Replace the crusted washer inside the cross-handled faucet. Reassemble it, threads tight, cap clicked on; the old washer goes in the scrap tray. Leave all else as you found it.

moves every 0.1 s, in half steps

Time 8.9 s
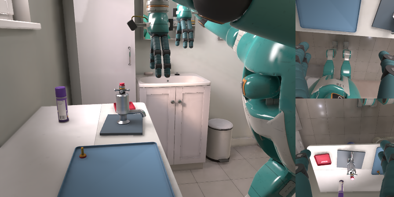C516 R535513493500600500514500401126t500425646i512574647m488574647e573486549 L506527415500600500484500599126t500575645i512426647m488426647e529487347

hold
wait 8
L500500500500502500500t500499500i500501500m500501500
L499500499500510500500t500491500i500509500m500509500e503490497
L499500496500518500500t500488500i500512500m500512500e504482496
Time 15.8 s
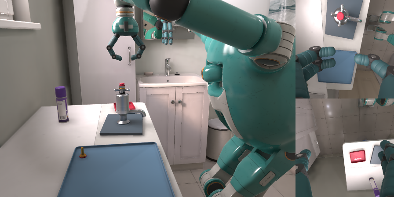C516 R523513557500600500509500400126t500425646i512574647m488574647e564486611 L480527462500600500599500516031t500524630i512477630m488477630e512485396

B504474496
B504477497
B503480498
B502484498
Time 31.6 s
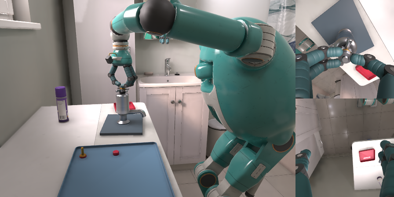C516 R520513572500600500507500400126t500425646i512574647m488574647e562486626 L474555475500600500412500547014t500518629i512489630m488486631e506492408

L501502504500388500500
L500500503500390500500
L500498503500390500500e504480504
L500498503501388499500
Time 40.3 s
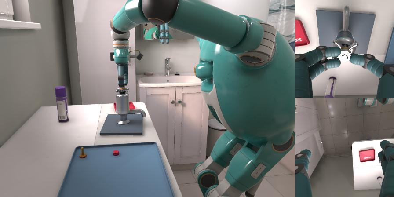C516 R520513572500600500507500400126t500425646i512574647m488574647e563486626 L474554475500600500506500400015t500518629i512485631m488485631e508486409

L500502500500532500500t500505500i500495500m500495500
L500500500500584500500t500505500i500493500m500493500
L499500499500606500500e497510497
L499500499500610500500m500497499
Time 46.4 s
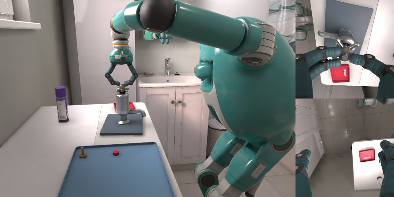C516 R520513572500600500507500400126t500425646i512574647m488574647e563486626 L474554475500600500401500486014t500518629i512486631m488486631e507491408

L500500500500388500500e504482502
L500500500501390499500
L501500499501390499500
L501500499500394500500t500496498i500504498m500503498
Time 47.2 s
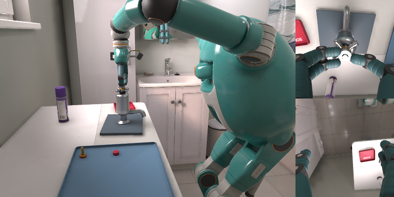C516 R520513572500600500507500400126t500425646i512574647m488574647e562486626 L474554475500600500506500400017t500519629i512485631m488485631e508486409

L500502500500560500500t500504500i500493500m500493500e499506499
L500502500500598500500
L500500500500610500500
L499500499500610500500
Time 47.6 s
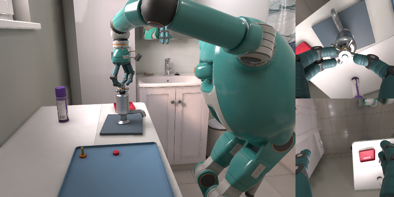C516 R520513572500600500507500400126t500425646i512574647m488574647e562486626 L474554475500600500448500415027t500523629i512479631m488479631e507488409

L500500500500610500500
L500500500500610500500e497510500
L500500500500612500500
L500500500500610500500
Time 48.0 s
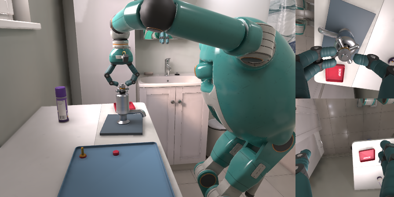C516 R520513572500600500507500400126t500425646i512574647m488574647e562486626 L474554475500600500404500472028t500523629i512478631m488478631e507491408

L500502500500610500500
L500500500501610501500
L500500500501610501500e499506499
L500500500500610500500
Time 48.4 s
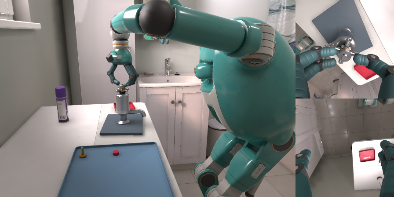C516 R520513572500600500507500400126t500425646i512574647m488574647e562486626 L474554475500600500421500561028t500523629i512478631m488478631e506494407

L500500500500612500500
L500500500500612500500
L500500500499610501500
L500500500501610501500
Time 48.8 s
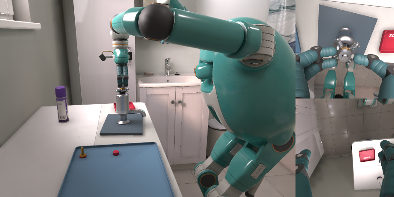C516 R520513572500600500507500400126t500425646i512574647m488574647e562486626 L474554475500600500493500600028t500523629i512478631m488478631e505497408

L501500501500610500500e500508497
L500502500500610500500
L499500501500610500500
L500502500500612500500
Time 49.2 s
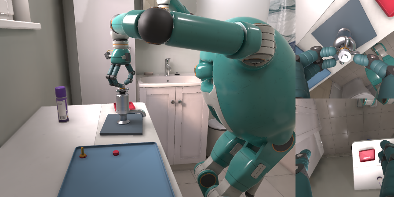C516 R520513572500600500507500400126t500425646i512574647m488574647e562486626 L474554475500600500569500572028t500523629i512478631m488478631e505499408

L500500500501610501500e500502497
L500500500501610501500
L499498499499610501500
L500500500499610501500
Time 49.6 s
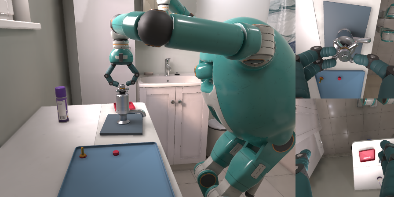C516 R520513572500600500507500400126t500425646i512574647m488574647e562486626 L474554475500600500600500497028t500523629i512478631m488478631e505500407

L501500501500610500500
L501500501500606500500
L500500500500594500500
L500502500500572500500t500494500i500505500m500505500
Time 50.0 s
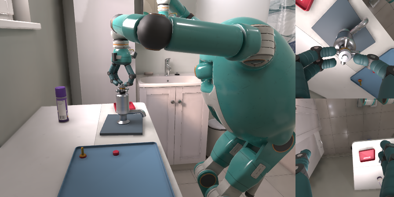C516 R520513572500600500507500400126t500425646i512574647m488574647e562486626 L474554475500600500569500428028t500523629i512478631m488478631e505503407

L500500500500544500500
L500500500500524500500t500495500i500505500m500505500e500494503
Lt500497500i500505500m500505500
Lt500502500i500505500m500505500
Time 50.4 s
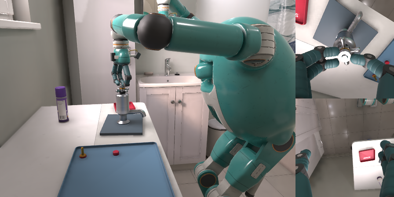C516 R520513572500600500507500400126t500425646i512574647m488574647e562486626 L474554475500600500551500414017t500518630i512484631m488484631e505502407

Lt500503500i500505500m500505500
Li500505500m500501500
L500500500500474500500i500502500
L501500499500430500500t500495498i500502498m500503498
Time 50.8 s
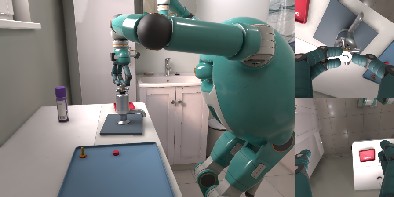C516 R520513572500600500507500400126t500425646i512574647m488574647e562486626 L474554476500600500557500418016t500521630i512488631m488486631e505502408

L500500497500400500500t500492497i500504497m500506497
L499500499500392500500t500490495i500506496m500509495
L499500499500390500500t500492496
L501500499501390499500t500491496i500507497m500510495
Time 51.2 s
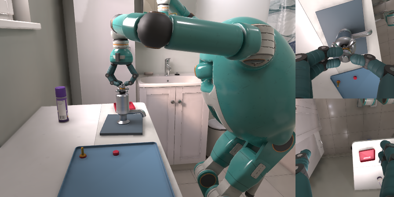C516 R520513572500600500507500400126t500425646i512574647m488574647e562486626 L474554476499600500599501483014t500518629i512489630m488485631e505501408

L501502499501390499500e503486497
L501502499499390499500
L501502499499388499500
L503502500500390500500
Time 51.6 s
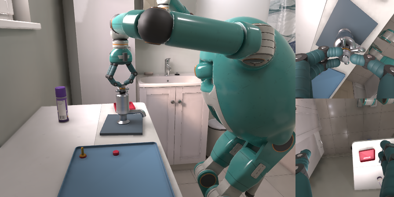C516 R520513572500600500507500400126t500425646i512574647m488574647e563486626 L474554475500600500579500562014t500518629i512489630m488485632e505499408

L503502500500390500500
L503502500501390499500
L501502501501390499500
L503502503500392500500e503486500
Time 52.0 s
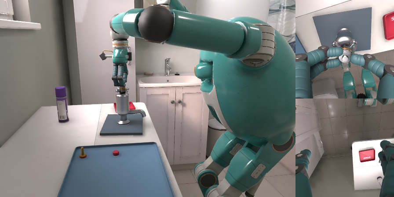C516 R520513572500600500507500400126t500425646i512574647m488574647e563486626 L474554475500600500507500600014t500517629i512489630m488485632e505498407

L503502503500390500500
L503502503500390500500
L503502503501390499500
L503502503501390499500
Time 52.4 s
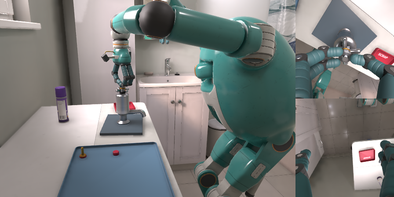C516 R520513572500600500507500400126t500425646i512574647m488574647e563486626 L474554475499600500431499572013t500517629i512489630m488485632e506495407

L500502503499390499500e501484507
L500502503499388499500
L500502503500388500500
L500502503501390499500
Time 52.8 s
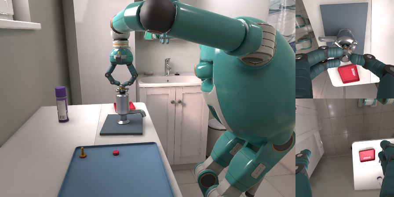C516 R520513572500600500507500400126t500425646i512574647m488574647e563486626 L474554475500600500400500507013t500517629i512489630m488485632e506492408

L500502503501390499500
L499500501500390500500
L499500501500390500500e504478504
L499498501500390500500
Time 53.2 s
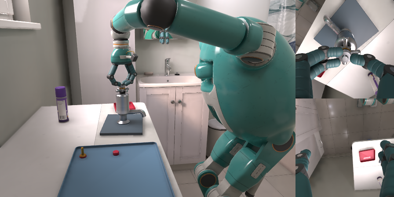C516 R520513572500600500507500400126t500425646i512574647m488574647e563486626 L474554475500600500435500424013t500517629i512489631m488485632e507489409

L499496501500390500500
L500496500500390500500
L499498499500414500500
L499500499501460499500
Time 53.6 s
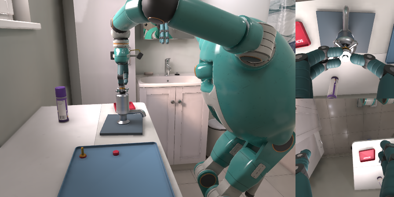C516 R520513572500600500507500400126t500425646i512574647m488574647e562486626 L474553476499600500505500400013t500518630i512489631m488486631e508485409

Lt500492495i500506496m500508496
L500500500500498500500
hold
hold
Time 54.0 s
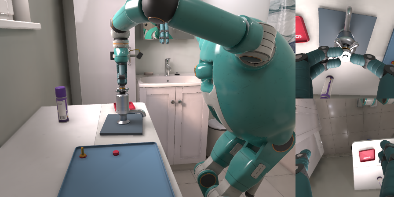C516 R520513572500600500507500400126t500425646i512574647m488574647e562486626 L474553476500600500511500401013t500518630i512489630m488486631e508485409

L500498500
L500496500
L500496500
hold
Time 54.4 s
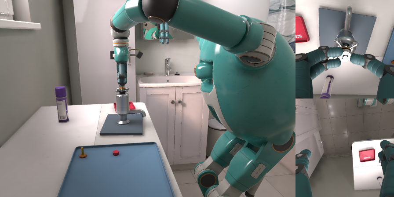C516 R520513572500600500507500400126t500425646i512574647m488574647e562486626 L474553476500600500511500401013t500518630i512489630m488486631e508485409

hold
hold
L500488497500506500500
L502476493500514500500
L502474482500522500500t500493496i500505498m500506497
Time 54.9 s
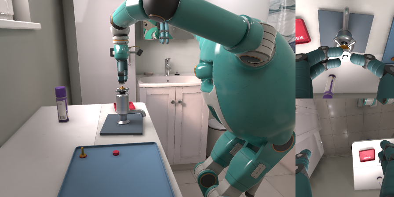C516 R520513572500600500507500400126t500425646i512574647m488574647e562486626 L474549474500600500503500400013t500518630i512489630m488486631e509484409

L506482468500526500500
L508496449500530500500
L510512434500530500500
L514526420500530500500
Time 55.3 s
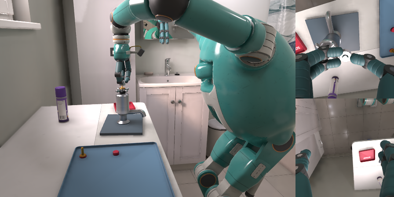C516 R520513572500600500507500400126t500425646i512574647m488574647e563486626 L476549464500600500484500401013t500518630i512489631m488486632e512485399

L517536412500530500500
L516542407500530500500
L514548409499530499500e544516433
L516554410499530499500
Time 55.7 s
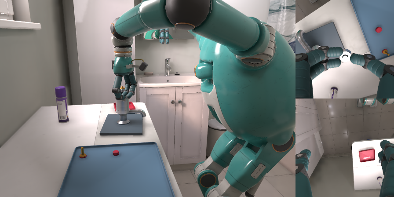C516 R520513572500600500507500400126t500425646i512574647m488574647e563486626 L480560442500600500459500409013t500518630i512489631m488486632e521489383

L516556413500530500500
L514558414500530500500
L513562416499530501500
L514564420499530501500
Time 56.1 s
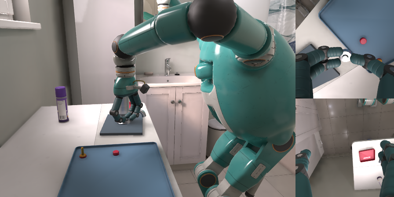C516 R520513572500600500507500400126t500425646i512574647m488574647e562486626 L483573423500600500439500421013t500518630i512489631m488486632e531495371

L514566426500530500500
L510564437500530500500
L507558451500530500500
L506548468500530500500e509510492
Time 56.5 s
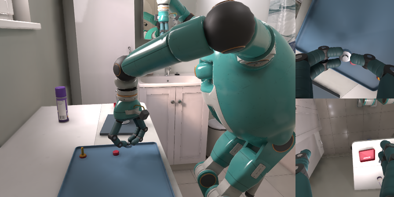C516 R520513572500600500507500400126t500425646i512574647m488574647e562486626 L485587410500600500423501437013t500518630i512489631m488486632e538501365

L504540480499528501500
L499528490499524501500
L500520497500520500500
L500514500500512500500
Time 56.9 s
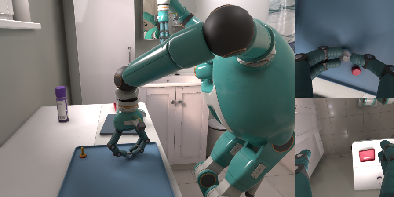C516 R520513572500600500507500400126t500425646i512574647m488574647e562486626 L486593408500600500413500451013t500518630i512489631m488486632e538502365

L500510500t500494497i500504498m500505498
L500504500t500498499i500501499m500502499
Lt500501500i500499500m500499500
Lt500502500i500498500m500498500
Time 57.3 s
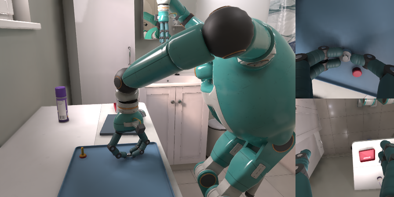C516 R520513572500600500507500400126t500425646i512574647m488574647e562486626 L486594408500600500412500452014t500518630i512489631m488486631e537503365

Lt500504500i500496500m500496500
Lt500508500i500489500m500491500
Lt500506500i500489500m500491500
hold
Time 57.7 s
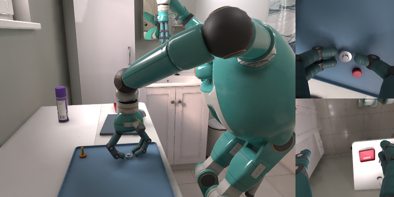C516 R520513572500600500507500400126t500425646i512574647m488574647e562486626 L486594408500600500413500452030t500525630i512479631m488478631e537503365

Lm500497499
hold
hold
Lt500499500
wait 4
L500486500500504500500
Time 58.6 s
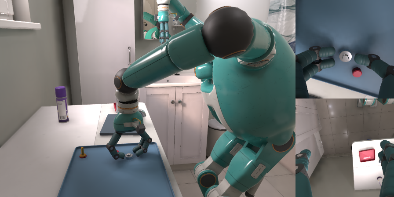C516 R520513572500600500507500400126t500425646i512574647m488574647e562486626 L486594408500600500413500452032t500525630i512476631m488476630e537503365

L500470503500510500500
L498456513501520501500
L496448528500530500500
L492440548500536500500
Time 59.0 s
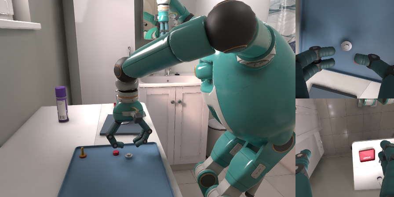C516 R520513572500600500507500400126t500425646i512574647m488574647e562486626 L485585411500600500406500465032t500525630i512476631m488476630e538500365

L488436565500538500500
L488436576500536500500e460476533
L486438583500536500500e454474542
L484442587500536500500
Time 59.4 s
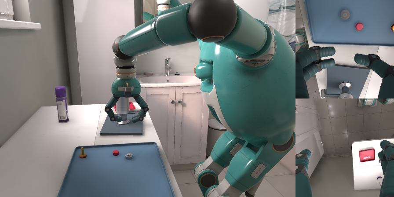C516 R520513572500600500507500400126t500425646i512574647m488574647e563486626 L482570427499600500400499493032t500525630i512476631m488476630e530495372

L486448589499536499500
L486448591500536500500
L484450593500536500500
L483454594500536500500
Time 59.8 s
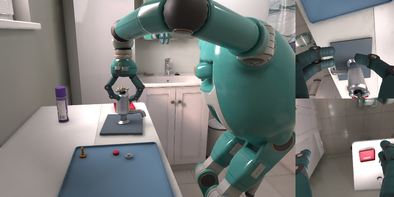C516 R520513572500600500507500400126t500425646i512574647m488574647e563486626 L479559447500600500402500520032t500525630i512476631m488476630e519492385

L483460594500536500500e455482573
L484466590501536501500e464482573
L486474580500536500500
L490482566500536500500
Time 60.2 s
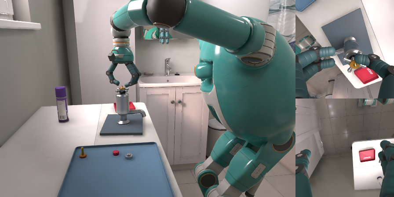C516 R520513572500600500507500400126t500425646i512574647m488574647e563486626 L475551467500600500412500547032t500525630i512476631m488476630e510488401

L492494551501536501500
L494504532501536501500
L496510517500532500500
L497508506500520500500
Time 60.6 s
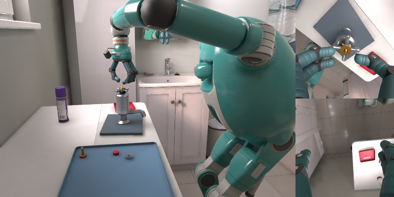C516 R520513572500600500507500400126t500425646i512574647m488574647e563486626 L474551475500600500427500568032t500525630i512476631m488476630e507490408

hold
hold
hold
L503508500
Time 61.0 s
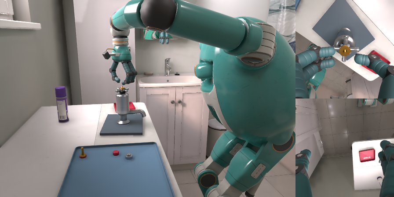C516 R520513572500600500507500400126t500425646i512574647m488574647e563486626 L474552475500600500429500570032t500525630i512476631m488476630e507490408

L503518500
L503522500
L500520500t500496500i500504500m500504500
L500516500t500495500i500505500m500505500
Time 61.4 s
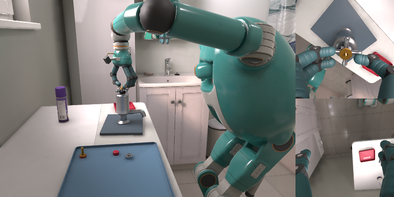C516 R520513572500600500507500400126t500425646i512574647m488574647e563486626 L474556475500600500429500570028t500523630i512478631m488477630e506492408

L500510500i500505500m500505500
Lt500497500i500505500m500505500
Lt500498500i500505500m500505500
Lt500498500i500505500m500505500
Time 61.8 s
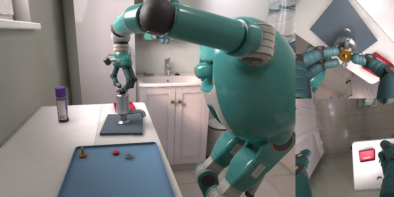C516 R520513572500600500507500400126t500425646i512574647m488574647e563486626 L474557475500600500429500570019t500519630i512484631m488483630e506493408

Lt500497500i500505500m500505500
Lt500502500i500505500m500505500
Li500501500m500505500
Lt500498499i500501499m500500499
